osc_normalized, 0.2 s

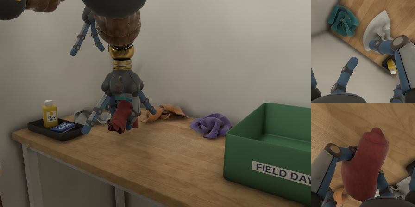R 462 30 64, 0 0 -100, 21 98 0, 26, tips 0 -19 179, 144 0 160, 0 26 179, -140 0 163. L 638 251 299, 21 0 -98, -25 -97 -6, 41, tips 0 30 179, 146 0 158, 0 -30 179, -144 0 160. Base. Camera -181 -481 339, 83 50 -25, 52 -86 0

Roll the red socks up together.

[-0.002, -0.001, 0.069, 0.000, 0.000, 0.000, 0.75, 0.000, 0.000, 0.000, 0.000, 0.000, 0.000, 0.000, 0.000, 0.000, 0.000, 0.000, 0.000, 0.000, 0.000, 0.000, 0.000, 0.000, 0.000, 0.59, 0.000, 0.000, 0.000, 0.000, 0.000, 0.000, 0.000, 0.000, 0.000, 0.000, 0.000, 0.000, 0.000, 0.000, 0.000]
